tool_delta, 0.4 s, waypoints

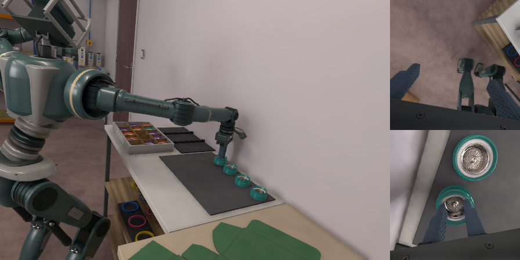R 196 451 1091, 0 100 0, -41 0 -91, 27. L -669 199 1382, 0 100 0, 90 0 -43, 110. Base. Camera 499, 4 30 95, 99 -15 0

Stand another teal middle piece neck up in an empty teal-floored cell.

R449498444500500500507 L500500500500500500500 B500500500
